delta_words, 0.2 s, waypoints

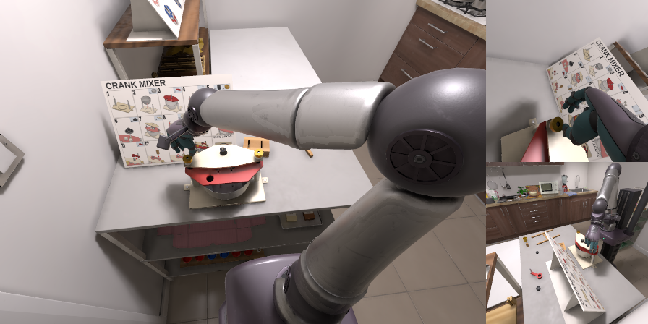R -168 470 408, 0 100 1, -78 -1 63, 27, tips 7 32 122, 23 75 125, 6 74 125, -10 41 66, -22 39 59. Base. Camera 633, 0 78 62, 100 0 0

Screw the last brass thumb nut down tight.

R down 3 near 12 tipaway 0 open 19t503480503i500500500m500500500r500500500l500500500 B500500500
